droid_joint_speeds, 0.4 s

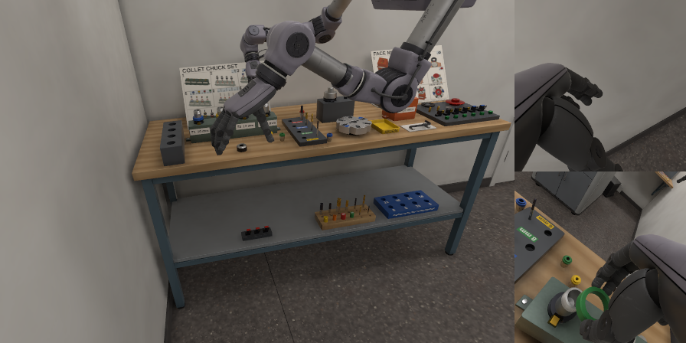R joints 1 48 95 85 -91 -85, 372 -429 995, 0 0 -100, -1 100 0, 39, tips 15 17 124, 23 71 125, 5 71 125, -12 43 56, -28 40 51. L joints 20 -3 101 -3 -85 -1, 568 256 1085, 0 0 -100, -100 0 0, 96, tips 15 12 123, 26 -105 124, 5 -106 125, -16 -106 122, -40 -102 103. Torso joints 635. Base. Camera 666 867 1357, -17 -85 -49, -97 22 -5

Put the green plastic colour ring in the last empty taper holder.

[0.00, 0.00, 0.00, 0.00, 0.00, 0.00, 0.75, 0.000, 0.000, 0.000, 0.000, 0.000, 0.000, 0.000, 0.000, 0.000, 0.000, 0.000, 0.000, 0.000, 0.000, 0.000, 0.00, 0.00, 0.00, 0.00, 0.00, 0.00, 0.00, 0.000, 0.000, 0.000, 0.000, 0.000, 0.000, 0.000, 0.000, 0.000, 0.000, 0.000, 0.000, 0.000, 0.000, 0.000, 0.000, 0.013, 0.054, -0.145]
